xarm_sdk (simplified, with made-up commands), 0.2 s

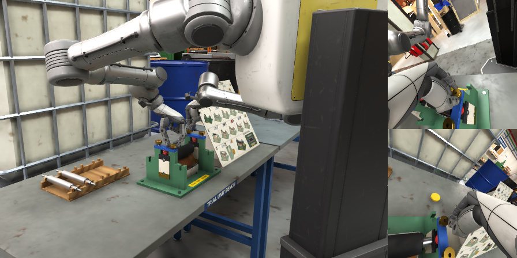R 674 -23 176, 0 -1 -100, 100 -3 0, 0, tips 19 51 129, 20 57 134, 6 46 128, -11 47 60. L 516 131 179, 1 0 -100, 36 93 0, 13, tips 16 -34 134, 26 -68 136, 6 -58 132, -11 -46 60. Base. Camera -534 568 539, 87 -43 -26, -44 -90 2
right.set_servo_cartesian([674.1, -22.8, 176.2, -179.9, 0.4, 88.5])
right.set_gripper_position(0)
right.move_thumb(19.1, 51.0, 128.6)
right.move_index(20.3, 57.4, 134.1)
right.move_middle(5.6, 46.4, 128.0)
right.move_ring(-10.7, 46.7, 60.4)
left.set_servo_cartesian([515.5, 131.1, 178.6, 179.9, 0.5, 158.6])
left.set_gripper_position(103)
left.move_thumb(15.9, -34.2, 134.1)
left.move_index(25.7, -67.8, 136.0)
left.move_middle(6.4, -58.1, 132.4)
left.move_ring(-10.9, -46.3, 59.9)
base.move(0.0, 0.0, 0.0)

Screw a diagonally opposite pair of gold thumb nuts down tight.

right.set_servo_cartesian([674.2, -23.0, 178.7, -180.0, -0.1, 89.0])
right.set_gripper_position(2)
right.move_thumb(19.2, 63.7, 123.5)
right.move_index(22.4, 43.5, 129.1)
right.move_middle(5.6, 46.5, 128.9)
right.move_ring(-10.7, 46.0, 60.7)
left.set_servo_cartesian([510.0, 132.4, 179.4, 180.0, 0.1, 158.9])
left.set_gripper_position(0)
left.move_thumb(16.9, -42.7, 131.1)
left.move_index(25.2, -62.4, 134.5)
left.move_middle(5.2, -56.1, 131.4)
left.move_ring(-10.9, -45.8, 60.6)
base.move(0.0, 0.2, 0.1)
